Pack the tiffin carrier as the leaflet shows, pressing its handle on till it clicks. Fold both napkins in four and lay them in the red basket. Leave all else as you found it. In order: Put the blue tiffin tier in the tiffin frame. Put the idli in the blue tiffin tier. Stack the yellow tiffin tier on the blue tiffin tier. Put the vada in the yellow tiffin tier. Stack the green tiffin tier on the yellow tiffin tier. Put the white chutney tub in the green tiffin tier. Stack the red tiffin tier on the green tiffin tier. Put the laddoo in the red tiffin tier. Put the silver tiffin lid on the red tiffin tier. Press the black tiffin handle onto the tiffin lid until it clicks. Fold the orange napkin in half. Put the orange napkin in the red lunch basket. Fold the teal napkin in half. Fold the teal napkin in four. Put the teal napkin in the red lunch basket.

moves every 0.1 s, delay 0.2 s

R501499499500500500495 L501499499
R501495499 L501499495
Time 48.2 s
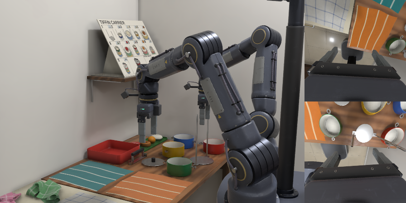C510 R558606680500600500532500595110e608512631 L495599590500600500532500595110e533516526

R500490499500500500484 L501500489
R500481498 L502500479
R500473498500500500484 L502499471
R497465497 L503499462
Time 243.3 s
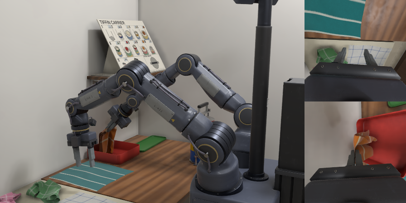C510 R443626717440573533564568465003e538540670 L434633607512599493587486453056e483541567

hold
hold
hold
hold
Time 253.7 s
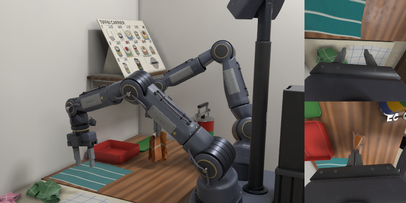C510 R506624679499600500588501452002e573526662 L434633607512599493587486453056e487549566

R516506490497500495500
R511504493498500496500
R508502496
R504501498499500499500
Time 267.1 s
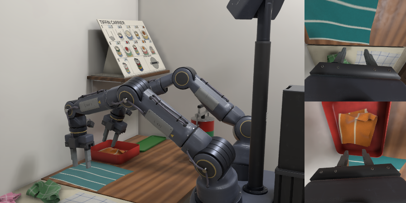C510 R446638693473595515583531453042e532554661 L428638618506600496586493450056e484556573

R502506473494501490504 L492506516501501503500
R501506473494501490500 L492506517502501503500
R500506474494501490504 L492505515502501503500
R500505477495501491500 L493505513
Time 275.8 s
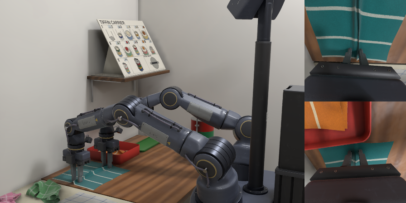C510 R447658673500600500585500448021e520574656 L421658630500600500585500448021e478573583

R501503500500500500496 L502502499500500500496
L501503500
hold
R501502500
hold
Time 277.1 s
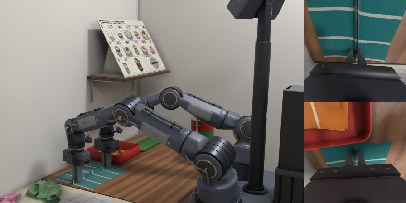C510 R447658673500600500585500448013e519574656 L421658630500600500585500448013e478573583

R502503500500500500505 L501502500500500500497
L501503499500500500497
hold
R501502500
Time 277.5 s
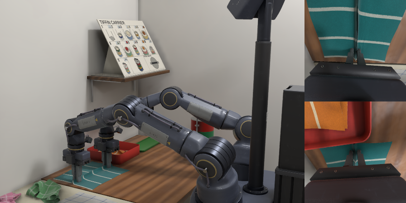C510 R447658673500600500585500448011e520574656 L421658630500600500585500448009e478573583

hold
R501503500 L501502500500500500506
hold
hold
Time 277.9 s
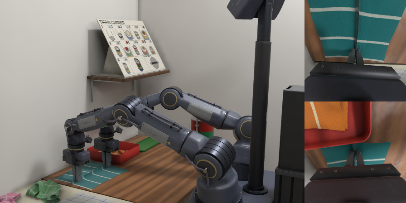C510 R447658673500600500585500448008e520574656 L421658630500600500585500448003e478573583

L502503499
R501502500
L502503499500500500497
hold
hold
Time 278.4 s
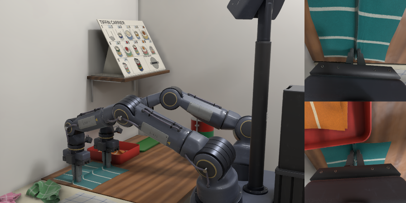C510 R447658673500600500585500448008e519574656 L421658630499600501585501448009e478573583

L502503499500500500509
hold
L501502500
hold
R501503500500500500497 L501503499500500499497
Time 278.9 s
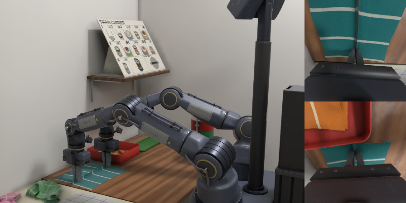C510 R447658673500600500585500448008e519574656 L421658630499600501585501448008e478572583

hold
R501502500 L501503499500500500500
R501502500500500500506
L502503500500500500504
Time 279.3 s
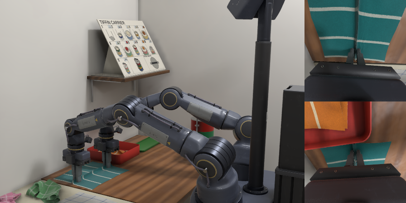C510 R447658673500600500585500448008e519574656 L421658630500600501585500448002e478573583

hold
R502503500500500500495 L501503499500500500495
hold
R502502499
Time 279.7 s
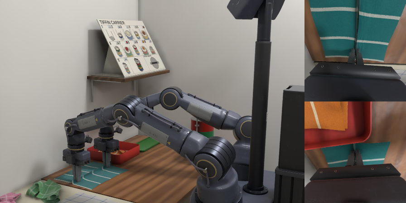C510 R447658673500600500585500448004e519574656 L421658630500600501585501448003e478573583

hold
hold
L502502499
R501503500
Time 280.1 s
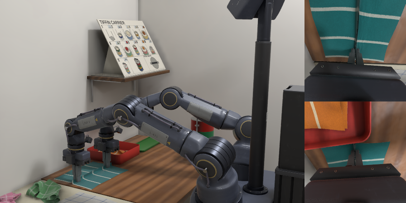C510 R447658673500600500585500448002e520574656 L421658630499600501585501448002e478573583

hold
L501503500
hold
hold
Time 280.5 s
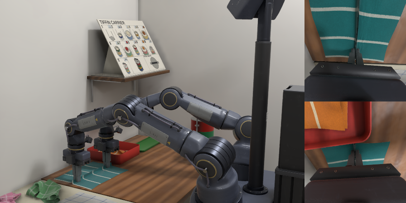C510 R447658673500600500585500448002e519574656 L421658630499600501585501448002e478573583

hold
R502500499 L502500499
R503497499 L503497499
R503492499500499500500 L504492498
R504486498 L505486498
R505481498 L505481497499499500500
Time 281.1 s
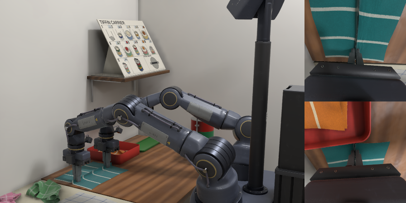C510 R447657672500600500585500448002e520573656 L421657630500600500585500448002e479571582

R505479498 L507480497
R507477497499499500500 L508477496
R509476495 L510476495
R510476494500499500500 L511476494500499499500
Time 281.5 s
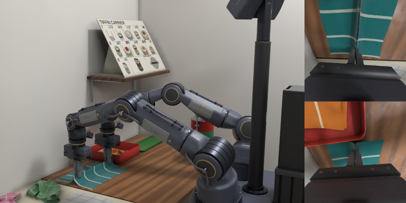C510 R448650672500600500586500449002e523567656 L423650629500600500586500449002e481565581

R511477494500499500500 L512477494
R512478494500499500500 L513478494500499500500
R513478494500499500500 L514478493
R514478493 L515479492500499500500
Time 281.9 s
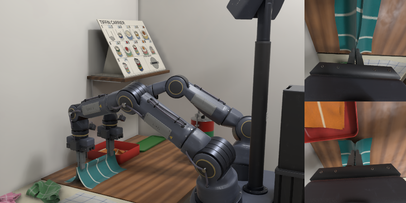C510 R452640669500600499587500450002e527558655 L427641627501600500586499450002e484557577

R515479492500499500500 L516480491
R518482491 L518482491
R520485490 L520485490
R521489489 L521489489
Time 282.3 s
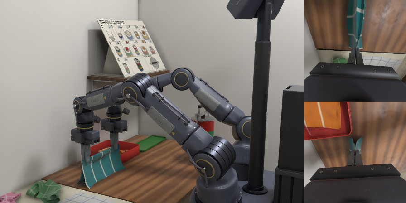C510 R458632667500600500587500451002e533550653 L433632624500600500587500451002e489549572

R521492488 L522492488500499500500
R523496488 L523495487
R524498487 L524497487
R524499488 L524498487
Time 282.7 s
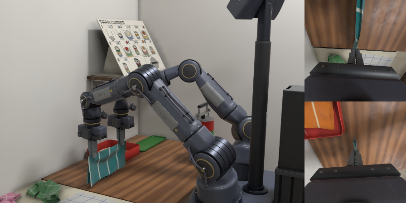C510 R466628662500600500587500451002e541542651 L442628619500600500587500451002e495541566

R523499487500499500500 L524499487
R523499488 L523500488
R523499487 L523500488
R523500488 L524499488
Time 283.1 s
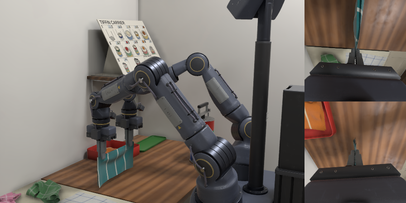C510 R475628657500600500588500452002e548536650 L451628614500600500587500451002e500536561

R523500487 L524499487
R524499488 L524499487
R523499488 L523499487
R524500488 L524499487
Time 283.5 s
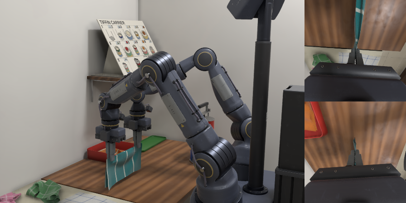C510 R484628652499600500588500452002e555531648 L461628609500600500587500451002e505532555

R524500487 L524500487
R524499487 L524500488
R523499487 L524499488
R523499488 L523499488
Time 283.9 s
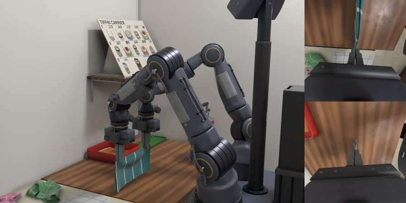C510 R494628647499600500588500452002e562527647 L470628604500600500587500451002e511528549

R523500488 L524500487
R523500488 L524500487
R523500488 L523499488
R521499489 L521499489
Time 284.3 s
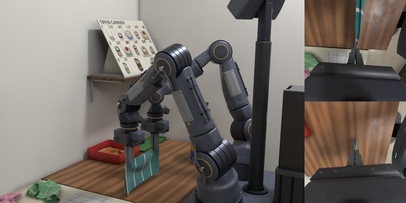C510 R503628642499600500588500452002e569524647 L479628599500600500587500451002e516526544

R519499490 L519499490
R516499492 L516500491
R512499493 L513500493
R509500495 L509499496500499500500
